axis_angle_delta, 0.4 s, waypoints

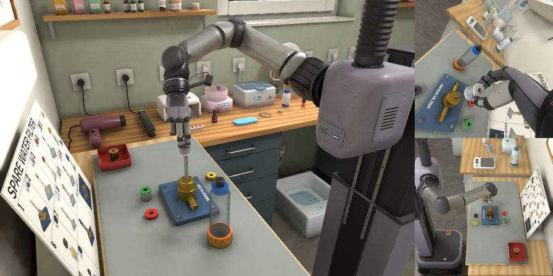R 465 -125 200, 0 0 -100, 31 95 0, 24, tips 12 20 104, 20 57 105, 5 56 106, -9 36 47. Base. Camera 652 501 533, -33 -83 -45, -93 37 -1

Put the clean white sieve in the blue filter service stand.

position: -0.1 0.0 -5.9; gripper: 1.0; thumb: 0.2 1.8 -0.5; index: -0.1 -0.9 -0.2; middle: 0.0 -0.8 -0.3; ring: 0.0 0.0 0.0
base: 0.0 0.0 0.0
